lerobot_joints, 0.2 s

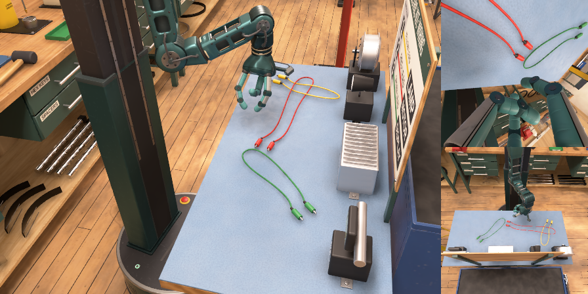R joints -29 -3 116 5 -111 119, 321 59 95, 2 -58 -82, 3 -82 58, 32, tips 0 30 106, 19 11 153, -19 11 153. Torso joints 821. Base. Camera 713 -876 779, -37 68 -64, 90 43 -6
{"j1.pos": -29.3, "j2.pos": -2.8, "j3.pos": 116.2, "j4.pos": 4.6, "j5.pos": -111.1, "j6.pos": 119.2, "grip.pos": 22, "thumb_x.pos": 0.0, "thumb_y.pos": 29.7, "thumb_z.pos": 106.0, "index_x.pos": 19.0, "index_y.pos": 11.0, "index_z.pos": 152.8, "middle_x.pos": -19.0, "middle_y.pos": 11.0, "middle_z.pos": 152.8, "t1.pos": 821.0, "forward.pos": 0.0, "left.pos": 0.0, "turn_left.pos": 0.0}

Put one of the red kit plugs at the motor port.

{"j1.pos": -29.6, "j2.pos": -3.3, "j3.pos": 117.1, "j4.pos": 4.5, "j5.pos": -111.3, "j6.pos": 119.4, "grip.pos": 21, "thumb_x.pos": 0.0, "thumb_y.pos": 29.5, "thumb_z.pos": 105.5, "index_x.pos": 19.1, "index_y.pos": 11.3, "index_z.pos": 152.7, "middle_x.pos": -19.1, "middle_y.pos": 11.3, "middle_z.pos": 152.7, "t1.pos": 821.0, "forward.pos": 30.8, "left.pos": -1.2, "turn_left.pos": -5.0}
